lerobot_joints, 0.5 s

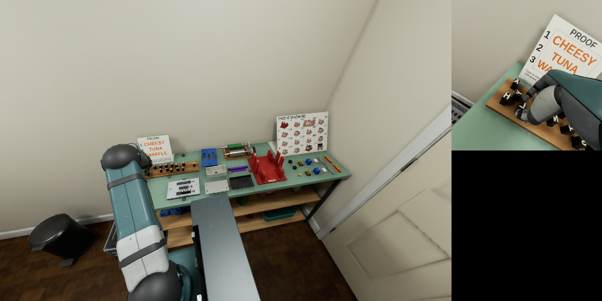R joints 77 56 83 2 23, 245 -667 43, 25 -2 -97, -9 -100 0, 11, tips 15 28 124, 15 65 126, 6 44 74. Torso joints 637. Base. Head -105 41. Camera -82 91 797, -20 -73 -66, -97 26 0
{"j1.pos": 76.7, "j2.pos": 55.5, "j3.pos": 83.1, "j4.pos": 2.0, "j5.pos": 23.0, "grip.pos": 12, "thumb_x.pos": 15.0, "thumb_y.pos": 28.1, "thumb_z.pos": 124.2, "index_x.pos": 14.9, "index_y.pos": 65.1, "index_z.pos": 125.7, "middle_x.pos": 6.1, "middle_y.pos": 43.8, "middle_z.pos": 74.0, "t1.pos": 637.5, "forward.pos": 0.0, "left.pos": 0.0, "turn_left.pos": 0.0, "pan.pos": -105.1, "tilt.pos": 41.3}

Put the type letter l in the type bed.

{"j1.pos": 76.8, "j2.pos": 55.6, "j3.pos": 83.2, "j4.pos": 1.8, "j5.pos": 23.0, "grip.pos": 4, "thumb_x.pos": 15.0, "thumb_y.pos": 33.1, "thumb_z.pos": 124.2, "index_x.pos": 16.0, "index_y.pos": 58.2, "index_z.pos": 125.8, "middle_x.pos": 6.2, "middle_y.pos": 43.7, "middle_z.pos": 73.2, "t1.pos": 637.5, "forward.pos": 0.0, "left.pos": 0.0, "turn_left.pos": 0.0, "pan.pos": -105.1, "tilt.pos": 41.3}
